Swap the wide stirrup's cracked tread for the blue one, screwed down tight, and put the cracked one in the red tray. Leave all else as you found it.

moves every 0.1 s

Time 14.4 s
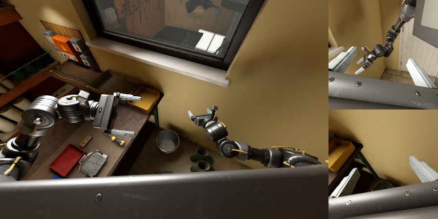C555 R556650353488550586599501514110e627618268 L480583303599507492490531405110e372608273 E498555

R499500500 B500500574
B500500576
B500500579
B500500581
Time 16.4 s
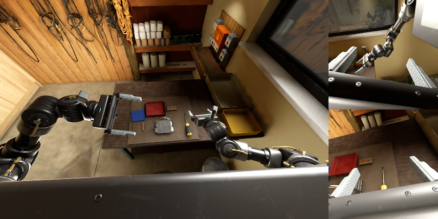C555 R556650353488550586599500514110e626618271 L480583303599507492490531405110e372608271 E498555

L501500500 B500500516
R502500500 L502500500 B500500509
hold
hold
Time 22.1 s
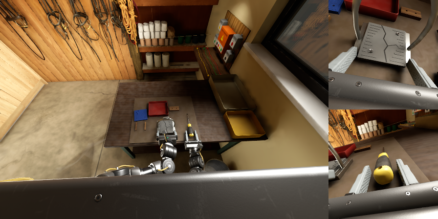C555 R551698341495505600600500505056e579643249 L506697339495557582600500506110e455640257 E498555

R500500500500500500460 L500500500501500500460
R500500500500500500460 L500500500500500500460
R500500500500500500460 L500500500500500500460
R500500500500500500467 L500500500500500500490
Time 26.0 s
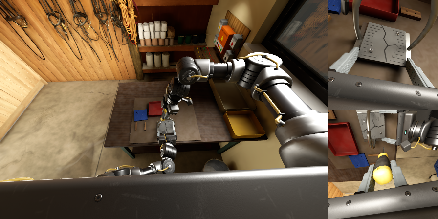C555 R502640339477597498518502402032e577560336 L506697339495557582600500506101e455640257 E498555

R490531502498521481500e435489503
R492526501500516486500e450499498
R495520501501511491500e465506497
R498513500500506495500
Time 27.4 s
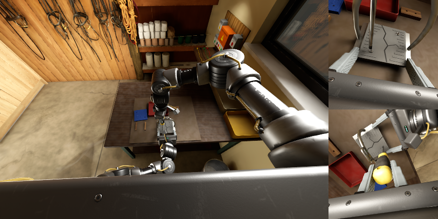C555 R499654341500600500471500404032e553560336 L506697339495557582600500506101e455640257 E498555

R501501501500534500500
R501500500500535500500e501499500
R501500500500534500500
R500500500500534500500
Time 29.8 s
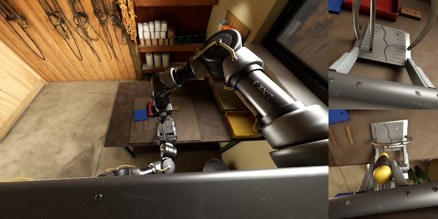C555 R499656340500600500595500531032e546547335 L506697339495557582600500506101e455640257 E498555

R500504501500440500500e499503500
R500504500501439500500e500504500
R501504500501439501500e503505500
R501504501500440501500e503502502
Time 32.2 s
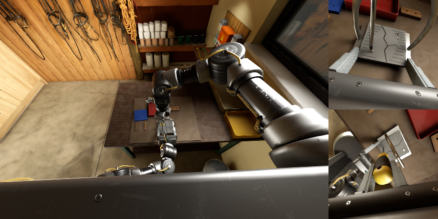C555 R499655340500600500537500593032e553557336 L506697339495557582600500506101e455640257 E498555

R499500500500558500500
R499500500500558500500e503513499
R499500500500559500500e498502500
R499500500500559500500
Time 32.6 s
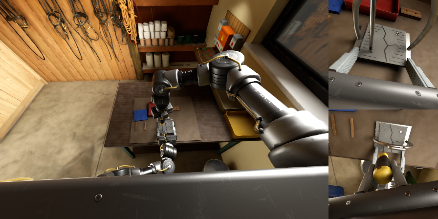C555 R499655340500600500595500530032e554561336 L506697339495557582600500506101e455640257 E498555

R499499501500557500500e498499500
R500500501500558500500e497499500
R500499501500558500500e499499500
R500500501500558500500e499500500
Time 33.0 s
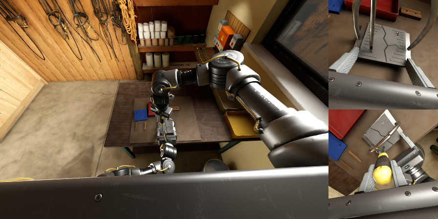C555 R499655340500600500585500447032e553561336 L506697339495557582600500506101e455640257 E498555

R500499501500558500500e499498500
R500500501499558500500e500501500
R500500501499558500500e500500500
R501500501500558500500e501499500
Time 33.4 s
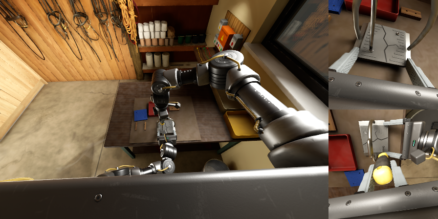C555 R499655341500600500514500401032e553561336 L506697339495557582600500506101e455640257 E498555

R501499500500558500500e502500500
R501500500500554500500
R501504500500534500500
R500507500500509500500
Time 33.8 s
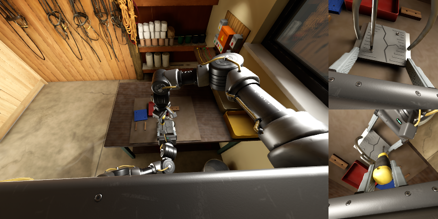C555 R499655341500600500445500416032e554564335 L506697339495557582600500506101e455640257 E498555

R500506500500478500500
R499503500501454500500
R499503500501443500500
R500503500501441500500
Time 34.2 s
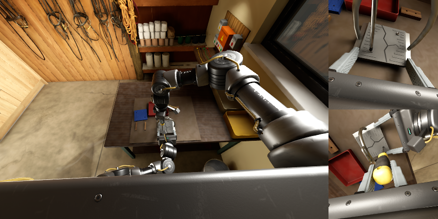C555 R499656341500600500496500400032e553561336 L506697339495557582600500506101e455640257 E498555

R500504500501441500500
R500504499501440500500e492485500
R500504499501441500500e490485500
R500504499501440500500e489486500
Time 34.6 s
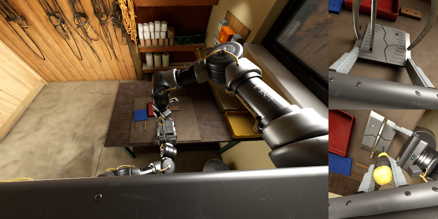C555 R499656341500600500573500432032e550554336 L506697339495557582600500506101e455640257 E498555

R500504499501440500500e490486499
R500504500501440500500e490487498
R500504500501440500500
R501504500501440500500e495495499
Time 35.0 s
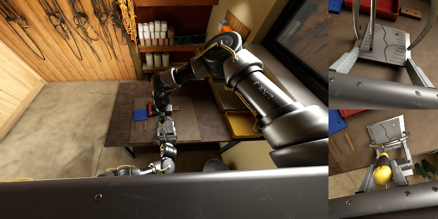C555 R499656340500600500599500513032e546548335 L506697339495557582600500506101e455640257 E498555

R501504500501440500500e501503501
R501504500500441501500e502501501
R501504500500441501500e501500501
R501504500501440501500e501504499
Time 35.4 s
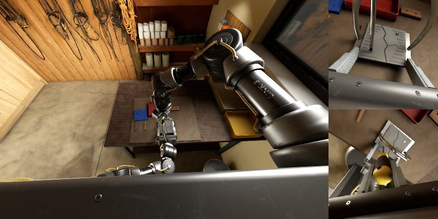C555 R499656340500600500554500584032e546547335 L506697339495557582600500506101e455640257 E498555

R501504500501440500500e501502501
R501504501500441500500e501503501
R501504501500441500500e500500501
R501504501500440500500e500501501
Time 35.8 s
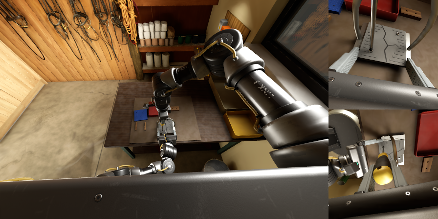C555 R500656340500600500470500595032e546547335 L506697339495557582600500506101e455640257 E498555

R500504501500441500500e499500501
R501504501500445500500e501503501
R501504501500465500500e502505501
R501504501500486500500e502505501
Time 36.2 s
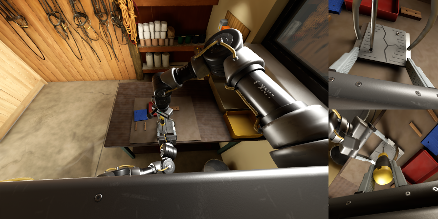C555 R500656341500600500414500551032e547547335 L506697339495557582600500506101e455640257 E498555

hold
hold
R500500500
R500496500500503500500
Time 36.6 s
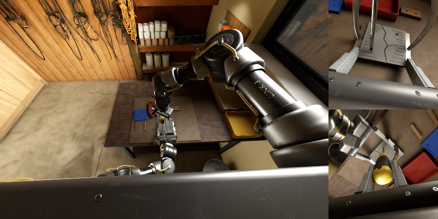C555 R500656341500600500413500550032e547547335 L506697339495557582600500506101e455640257 E498555

R500495500500524500500
R500497499500546500500
R500500498500556500500
R500500499500558500500
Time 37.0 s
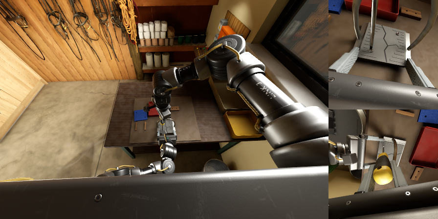C555 R500655340500600500463500593032e550551336 L506697339495557582600500506101e455640257 E498555

R499500499500558500500
R499500499500557500500
R499500499500558500500
R499500499500558500500
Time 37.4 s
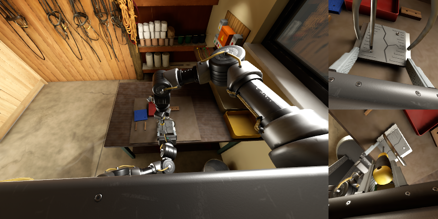C555 R499655340500600500547500588032e553558336 L506697339495557582600500506101e455640257 E498555

R499500499500559500500
R499500500500558500500e501506499
R499500500500558500500e498500500
R499499501500558500500e498497500
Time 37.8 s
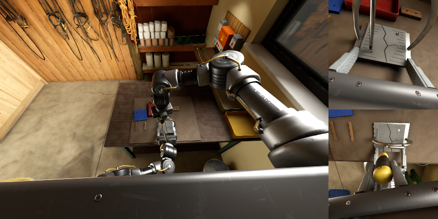C555 R499655340500600500598500521032e554561336 L506697339495557582600500506101e455640257 E498555

R499500501500558500500e498500500
R499499501500558500500e498498500
R500500500500559500500e499500500
R500499501500559500500e499498500
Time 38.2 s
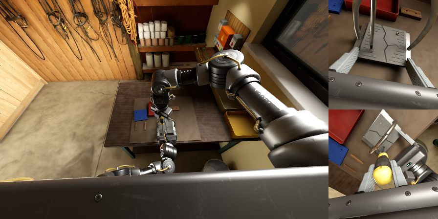C555 R499655340500600501579500438032e553561336 L506697339495557582600500506101e455640257 E498555

R500500501499558500500e499501500
R500500502500558500500e499500500
R501500501500558500500e500499500
R501499500500558500500e501499500
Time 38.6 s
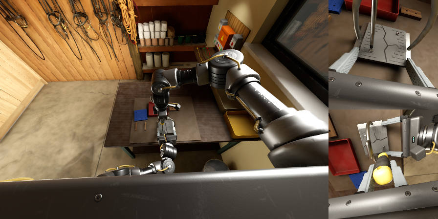C555 R499655341500600500503500400032e553561336 L506697339495557582600500506101e455640257 E498555

R501500500500558500500e501500500
R501501501500554500500e501501500
R501504501500534500500
R500507500500508500500
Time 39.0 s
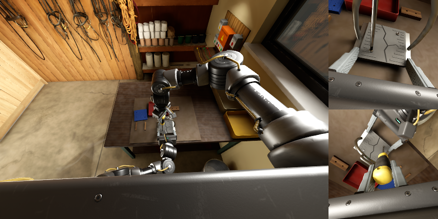C555 R499656341500600499444500417032e553561336 L506697339495557582600500506101e455640257 E498555

R500505500500478500500
R500503500500454500500e496489500
R500503500501443500500
R500503499501441500500
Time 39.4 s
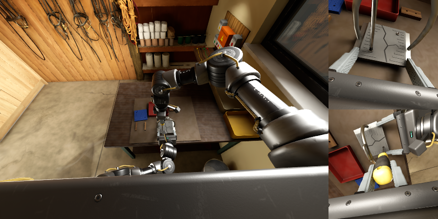C555 R499656341500600500507500400032e552559336 L506698339495557582600500506101e455640257 E498555

R500503499501440500500
R500503500501441500500
R500503500501440500500
R500503499501440500500
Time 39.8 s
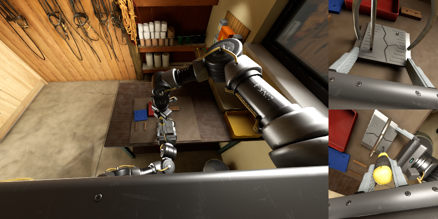C555 R499656341500600499581500441032e549553336 L506697339495557582600500506101e455640257 E498555

R500504499501441500500e488484498
R500504499501440500500e490487499
R500504499501440500500e494494499
R501504500501440500500e500501501
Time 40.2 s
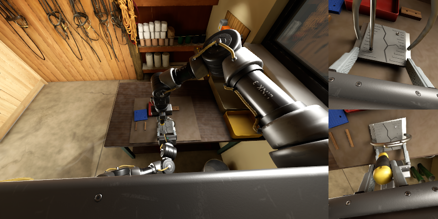C555 R499656340501600500597500524032e546547335 L506697339495557582600500506101e455640257 E498555

R501503500500440501500e503502501
R501503500500441501500e502501501
R501503500500441501500e503503501
R501504500500440501500e501502500
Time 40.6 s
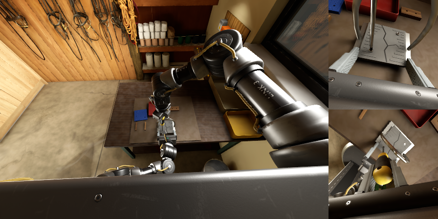C555 R499656340500600500544500590032e546547335 L506697339495557582600500506101e455640257 E498555

R501503500500440501500e501501500
R501503500500441500500e502505501
R500504501500441500500
R501504501500440501500e500500500
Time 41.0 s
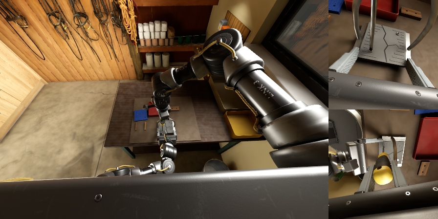C555 R499656340500600500459500591032e546547335 L506697339495557582600500506101e455640257 E498555

R501504501500440501500e503504501
R501504501500445500500e499501500
R501504501500465500500e496497499
R500504500500487500500e497501499
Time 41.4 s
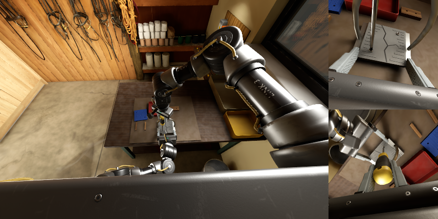C555 R500656341500600500414500550032e546545335 L506697339495557582600500506101e455640257 E498555

Re499503500
hold
R501503500500499500500
R501499500
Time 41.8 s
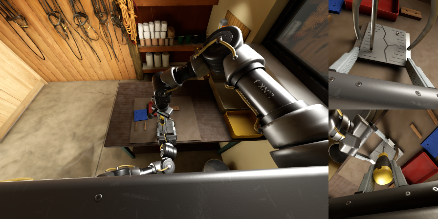C555 R500655341500600500413500550032e546545335 L506697339495557582600500506101e455640257 E498555

R501496500500503500500
R500495500500523500500
R500497498500545500500
R501500498500556500500
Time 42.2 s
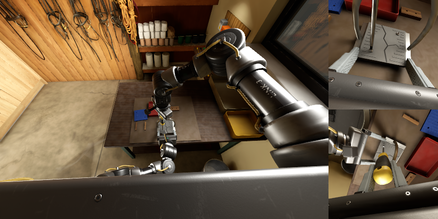C555 R500654340500600500443500582032e548547336 L506697339495557582600500506101e455640257 E498555

R500500499500558500500
R499500499500559500500
R499500499500559500500
R499500499500559500500
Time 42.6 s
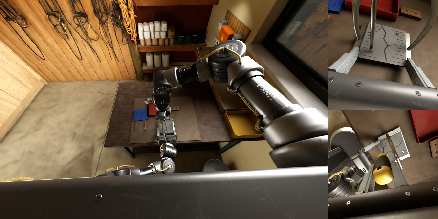C555 R500654340500600500528500596032e552554336 L506697339495557582600500506101e455640257 E498555

R499500499500558500500e503513500
R499500500500557500500
R498500500500558500500
R499500500500558500500e501506499
